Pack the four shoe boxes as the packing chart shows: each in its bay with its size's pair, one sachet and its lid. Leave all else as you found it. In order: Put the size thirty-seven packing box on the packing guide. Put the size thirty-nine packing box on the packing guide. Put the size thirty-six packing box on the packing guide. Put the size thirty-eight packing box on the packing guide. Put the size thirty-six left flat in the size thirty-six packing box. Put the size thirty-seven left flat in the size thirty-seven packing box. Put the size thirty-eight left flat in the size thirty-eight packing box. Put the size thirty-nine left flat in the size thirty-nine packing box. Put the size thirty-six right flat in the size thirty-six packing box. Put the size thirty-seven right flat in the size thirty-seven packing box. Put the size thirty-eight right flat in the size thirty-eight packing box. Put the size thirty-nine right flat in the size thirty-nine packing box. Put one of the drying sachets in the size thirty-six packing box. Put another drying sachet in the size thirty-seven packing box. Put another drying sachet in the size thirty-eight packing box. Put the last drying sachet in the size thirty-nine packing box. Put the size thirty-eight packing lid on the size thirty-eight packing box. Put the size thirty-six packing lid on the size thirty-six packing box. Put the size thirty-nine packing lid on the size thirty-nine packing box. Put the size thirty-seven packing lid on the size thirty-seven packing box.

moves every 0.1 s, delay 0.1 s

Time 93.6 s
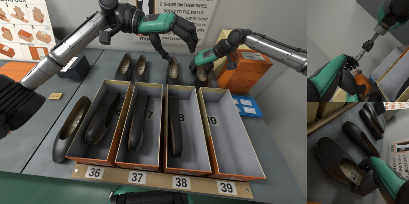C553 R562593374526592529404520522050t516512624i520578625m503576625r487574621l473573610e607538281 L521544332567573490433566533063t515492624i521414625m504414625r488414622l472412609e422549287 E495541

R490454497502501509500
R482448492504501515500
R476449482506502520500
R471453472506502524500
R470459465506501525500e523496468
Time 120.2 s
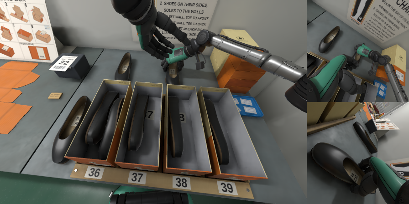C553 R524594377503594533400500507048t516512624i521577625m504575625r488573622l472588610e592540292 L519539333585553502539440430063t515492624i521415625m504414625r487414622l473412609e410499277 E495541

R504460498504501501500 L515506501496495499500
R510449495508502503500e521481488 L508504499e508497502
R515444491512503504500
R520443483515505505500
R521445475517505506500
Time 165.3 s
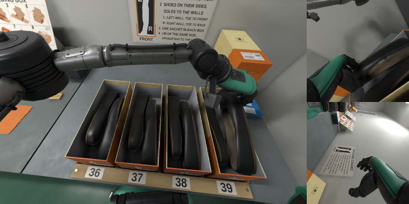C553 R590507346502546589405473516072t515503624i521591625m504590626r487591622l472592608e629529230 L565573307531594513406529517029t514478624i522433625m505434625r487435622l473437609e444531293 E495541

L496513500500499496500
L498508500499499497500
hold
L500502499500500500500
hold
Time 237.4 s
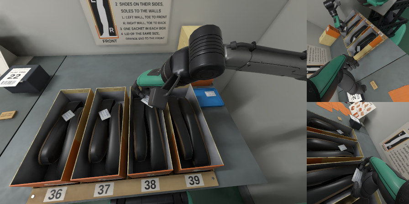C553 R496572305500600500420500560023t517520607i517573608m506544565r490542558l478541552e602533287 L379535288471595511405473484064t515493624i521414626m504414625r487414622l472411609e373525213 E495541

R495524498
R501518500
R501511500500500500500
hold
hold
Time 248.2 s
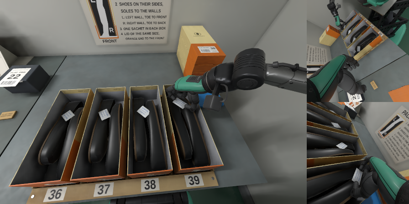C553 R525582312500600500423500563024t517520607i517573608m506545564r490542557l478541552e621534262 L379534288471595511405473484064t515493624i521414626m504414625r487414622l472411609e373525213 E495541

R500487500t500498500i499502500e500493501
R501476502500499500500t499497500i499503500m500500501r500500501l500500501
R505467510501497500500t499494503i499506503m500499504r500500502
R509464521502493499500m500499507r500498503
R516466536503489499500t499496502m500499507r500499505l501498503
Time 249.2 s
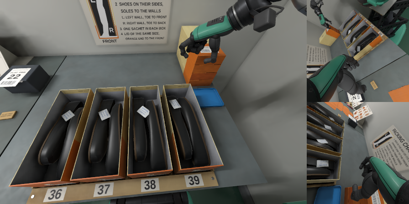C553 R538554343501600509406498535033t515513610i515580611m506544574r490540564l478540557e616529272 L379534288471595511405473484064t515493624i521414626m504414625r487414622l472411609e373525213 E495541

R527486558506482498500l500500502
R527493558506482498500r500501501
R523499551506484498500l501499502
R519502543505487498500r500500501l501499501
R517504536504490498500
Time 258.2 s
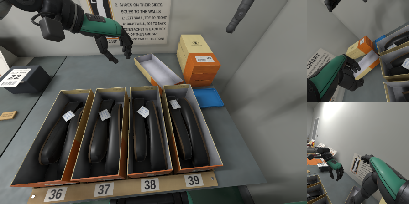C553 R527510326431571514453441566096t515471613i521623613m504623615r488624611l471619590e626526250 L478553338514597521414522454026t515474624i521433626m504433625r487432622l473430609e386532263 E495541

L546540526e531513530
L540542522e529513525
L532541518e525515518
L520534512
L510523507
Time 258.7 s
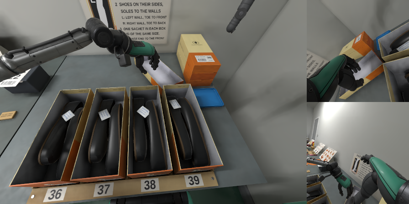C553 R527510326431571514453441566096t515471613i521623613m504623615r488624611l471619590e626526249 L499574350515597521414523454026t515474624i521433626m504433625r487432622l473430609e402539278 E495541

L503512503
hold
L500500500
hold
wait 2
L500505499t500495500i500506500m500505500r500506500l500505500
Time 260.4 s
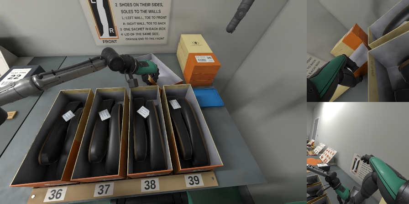C553 R527510326431571514453441566096t515471613i521623613m504623615r488624611l471619590e627526250 L501591350515596522414524455001t515464625i521448625m504446626r487448622l473444610e406548278 E495541

Lt502482493i499510496m500503497r501504498l500503499
Lt503475488i499514493m500504496r501505498
L500499500i499514494l501502499
L499495501t502477490i498516493m500505498r500502499l500501500
L498490502r500502499
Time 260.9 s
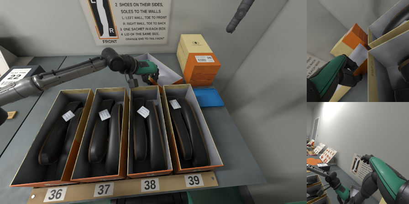C553 R527510326431571514453441566096t515471613i521623613m504623615r488624611l471619590e626526250 L501592350515597521414523455000t516460623i523448625m504449624r488450621l473449609e406548278 E495541

L496484503t500477490m500504499e497491501
L494478503r501503499l501501500e496488501
L489471503e493487499
L485464503e491486497
L482460503499499498500t498475489i492515493m501503498l502502499e490486495
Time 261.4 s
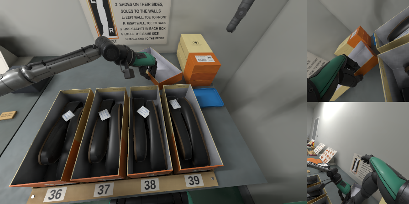C553 R527510326431571514453441566096t515471613i521623613m504623615r488624611l471619590e626526249 L498582352515597521414523455000t518462624i527451625m504450624r488450622l473449610e404543278 E495541

L482460501497499495500e489488494
L481462499494498489500e487494491
L481466498490497483500
L481469497486496476500
L482472494484495471500m500502499r500503498l500500499
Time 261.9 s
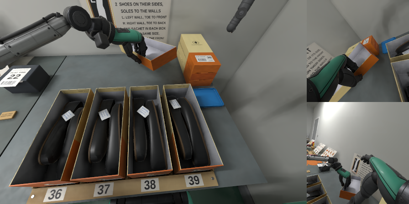C553 R527510326431571514453441566096t515471613i521623613m504623615r488624611l471619590e626526250 L488561352530594514420533450000t516461624i522449626m505450624r488451622l474450609e397539274 E495541

L482473494483494470500
R499500500 L483474494483495470500
R494503505498503503500 L483475493482495469500r501502499l498498501
R488508510496507507500 L484476493483495470500e490516481
R482511513495509510500 L487481494486496475500
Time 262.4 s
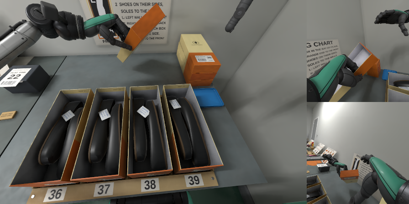C553 R526510327430570515455441567096t515471613i521623613m504623615r488624611l471619590e626526250 L480545348575566493450551430000t516461624i522449626m505449624r488451621l474450608e391548265 E495541

R480513515495510512500 L490485495488496480500
R478514515495511513500 L492487495489497483500
R478513515495511513500 L493487496491498484500e500514490
R478513514495510512500 L494489496492498486500e503517491
R478513514495509512500e489517524 L494490496492498487500t501476490i497518492m500502500r500501499l500501500e503518491
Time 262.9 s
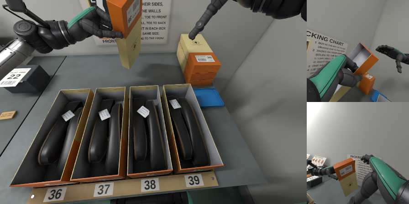C553 R515517335420556522481442579096t515471613i521623613m504623615r488624611l471619590e624528257 L475535345595531489474548416000t516461624i522449626m505449624r488451621l473448609e388554257 E495541

R479512514495510512500e485528527 L494490496493498487500e503517491
R477514516494512513500e479537530 L495490497493498487500e504517492
R470517521492515517500e465551537 L495490497493498488500e505516492
R465521525491517520500e452559539 L496492496494498490500e505515493
R470517521493515517500 L497495498497499494500
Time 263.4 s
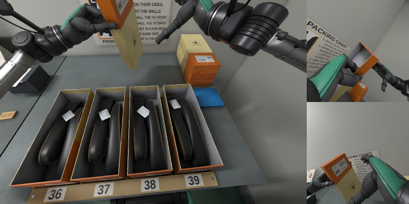C553 R501524344414539533511452587096t515471613i521623613m504623615r488624611l471619590e613545273 L472529343599506490489540409000t516461624i522449626m504449625r488450621l472449609e390563253 E495541

R480511513496510512500
R491505506498505506500
hold
hold
hold
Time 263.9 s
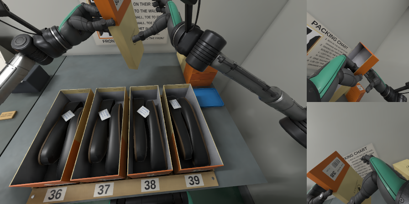C553 R492529351414525544533463587096t515471613i521623613m504623615r488624611l471619590e599560281 L471527342600500491491538408000t516461624i522449626m504449625r488450621l472449609e391566252 E495541

R494502503498497500500t500501500i500499501r500498501l500499501
R487504506496494500500t500504502i500497502m500498501
R481505509495492500500t500502501
R477506510494492500500t500503502i500497501 Li498519491r500501500l500501500
R475505509496494500500t500508504i500495502m500497501
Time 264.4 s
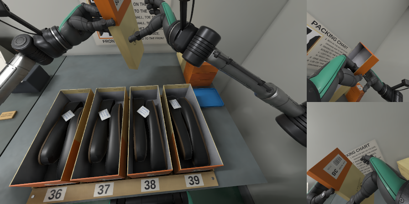C553 R487531353411527536527467591096t515473614i521621615m504622615r488622612l471618591e596559283 L471527342600500491491538408000t516461624i522449626m504449625r488450621l472449609e391566252 E495541

R476502507t500499500i500501500m500500501e482498513
R482501504e485498509 Li500517492
R489500502500500500500t500495497i500503499m500501500e490500505
R495500501e495501502
Re498501501
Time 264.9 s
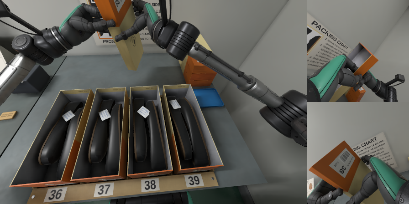C553 R476533356409529530521471593096t515473615i521621615m504621616r488622612l471618591e588558289 L471527343600500491491538408000t514461624i519449626m504449625r488450621l472450609e391566252 E495541

hold
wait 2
R500500499
Rt491502502i503505498m500496504r499496504
Rt492511506i503505497m500490503r498490504
Rt493515507i502505497m500489503r498490504
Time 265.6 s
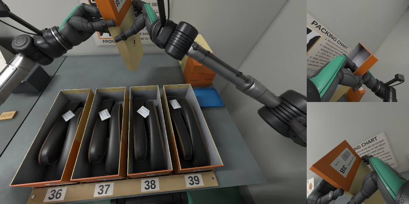C553 R476533356409529530521471593096t511473615i523624614m504619618r487620614l471618591e587559289 L471527342600500491491538408000t514460624i519449626m504449625r488450621l472450609e391566252 E495541

Rt490518505i501505497m500489502r499489504 Lt504477490
Rt491516503i500502499m500490502r500489503
Rt493515503i500502499m500489502r500489503
Rt497514503i500502498
Rt497514503i500502499
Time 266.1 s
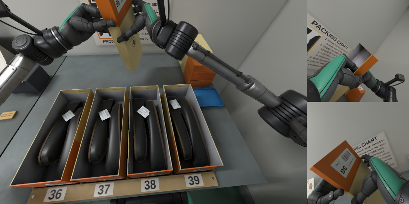C553 R476533356409529530521471593096t501485619i524629610m503611620r485610617l471618591e587558289 L471527343600500491491538408000t514460624i519449626m504449625r488450621l472450609e391566252 E495541

Rt496514503
hold
Rt496512503i500502499
hold
Li501519492r499500500l500501500
Lt502488496i501510496m500501499r499500500
L499499500t500501500i500501500m500501500r501500500l500499500
Li499499500m500499500r500499500e503504500
L499499500t500501500i499498500m500498500r501498500l500497500
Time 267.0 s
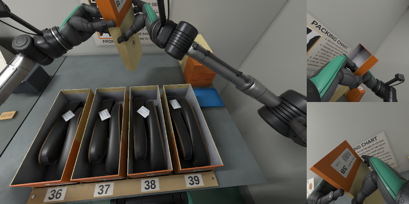C553 R476533356409529530521471593096t500485619i524633608m503610620r485609617l471618591e587558289 L471527343600500491491538408000t514461624i519448626m504449625r487450621l472451609e391566252 E495541

Lt500501500i499495501m500497500r500497500l500497500
Lt500501499i500495500m500496500r500496500l500496500
L499500500t501507499i500491498m500490500r500489500l499489500
L496500500t501515499i501484499m500486500r500484500l500486500
L489500502t501514500i502485500m500487500l500488500
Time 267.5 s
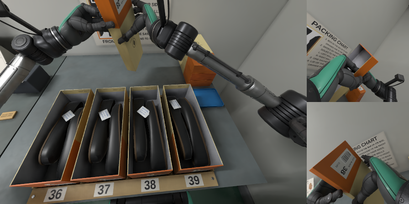C553 R476533356409529530521471593096t498484618i524633608m503611620r485610617l471618591e587559289 L471527343600500491491538408006t514465624i518445627m504444625r488445621l472445609e392567252 E495541

L480501505t501507500i502489500r500491500l500491500
R500499499 L470501506t500500501l500493500e500503497
R500498499500499499500 L460499506e502506497
R503496494502497496500 L450498505i501500500
R506492486506494492500 L441496503t500499500
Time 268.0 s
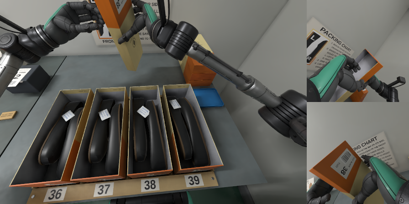C553 R476533356409529529521471593096t498484618i524633608m503611620r485610617l471618591e588558289 L458527345600500491492538408031t515477624i520431625m504431625r488430621l472429609e392568250 E495541

R510491478510489488500 L440494497502502503500e496494501
R512494471513484483500 L445495490505505509500
R512500467516480479500 L453497483508508516500
R512507467517479477500 L461497476512511523500
R511512468516479477500e526449484 L467499470514513527500
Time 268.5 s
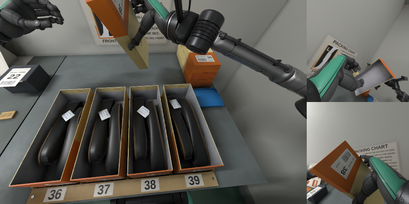C553 R481531343414548517489451586096t498484618i524633608m503611620r485610617l471618591e602544285 L428526341598514485481543412030t515476624i521431625m504431625r488430621l472428609e388562251 E495541

R511513469516479477500 L469500467515514529500
R511513469516480478500 L471500467515515529500e489468501
R511513471515481478500 L473501468514514528500e489470499
R509513470515481478500 L474501468514514528500e491476496
R508514468516479478500 L473501467514514528500e491479493
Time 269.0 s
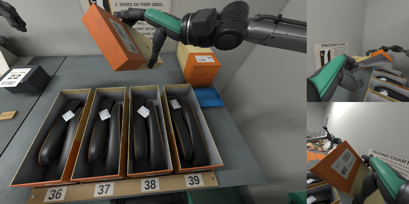C553 R488540327436576507440443556096t498484618i524633609m503611620r485610617l471618591e612521277 L411529325573564475439543433030t515476624i521431625m504431625r488430621l472428609e382547252 E495541

R509516466516479477500 L473502466515514529500e487475484
R509515466516479477500 L473502465515515530500e486474473
R508515466516479477500 L473502463515515530500e486475469
R508516466516480477500 L473503463514514529500
R508518470514482479500 L474504465514514528500
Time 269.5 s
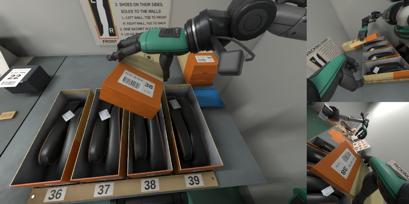C553 R494549309467593516407465511096t498484618i524633609m503611620r485610617l471618591e612518275 L394532306521596485409514462030t515476624i521431625m504431625r488430621l472428609e375534240 E495541

R506520478511486484500 L475505466514514527500
R504520485507491490500 L478504470512512524500
R502516492503496495500 L484503478508509517500
R501511497 L491502486505506510500
L496501495e503487483
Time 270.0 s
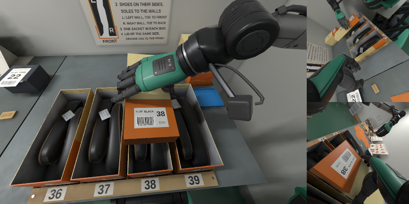C553 R497559299486595528402490485096t498484618i524633609m503611620r485610617l471618591e610517278 L380534291475597508404477483030t515476624i521431625m504431625r488430621l472428609e373522215 E495541

R500501501500500500500 L499500499501500501500e501495495
Le500500500
hold
hold
hold
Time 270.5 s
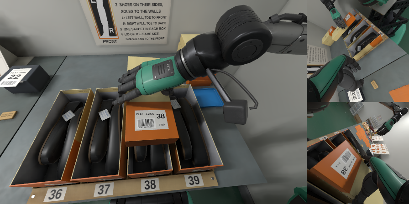C553 R497560299486595528402490485096t498484618i524633609m503611620r485610617l471618591e610517277 L379534289471595510405473484030t515476624i521431625m504431625r488430621l472428609e374519211 E495541

hold
B493500500
B479500500
B467501500
B465501500
B474500500
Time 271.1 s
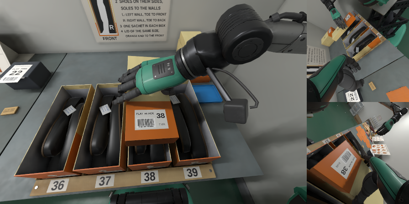C554 R497560299486595527402490485096t498484618i524633609m503611620r485610617l471618591e610517276 L379535289471595510405473484030t515476624i521431625m504431625r488430621l472428609e374518210 E495541

hold
hold
hold
hold
hold
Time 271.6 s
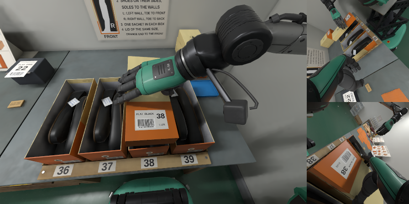C554 R497560299486595527402490485096t498484618i524633609m503611620r485610617l471618591e611517276 L379535289471595510405473484030t515476624i521431625m504431625r488430621l472428609e374518209 E495541

L500498496
hold
hold
hold
hold
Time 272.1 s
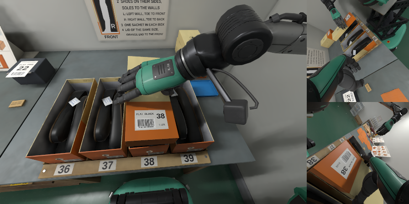C553 R497560299486595528402490485096t498484618i524633609m503611620r485610617l471618591e610517277 L379534289471595510405473484030t515476624i521431625m504431625r488430621l472428609e374519210 E495541

R500507497502500500500
R501516497503501499500
R501519498
R500516499
R499512500501500500500
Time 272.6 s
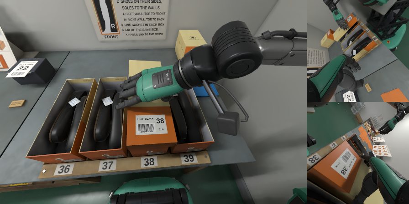C553 R498566298487594530401491486096t498484618i524633609m503611620r485610617l471618591e611519278 L379534289471595510405473484030t515476624i521431625m504431625r488430621l472428609e374519211 E495541

R499508500
R498505501500500499500
R496503502500500498500
R495503502501500495500
R496503501501501493500
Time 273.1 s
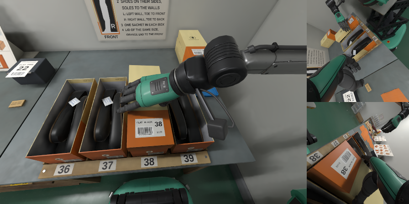C553 R497570299489594531401493486096t498484618i524633609m503611620r485610617l471618591e609520280 L379534289471595510405473484030t515476624i521431625m504431625r488430621l472428609e374519211 E495541

R498504500500500494500
R499504500498500496500
R500505502497500498500
R500505502497500499500
R501505500
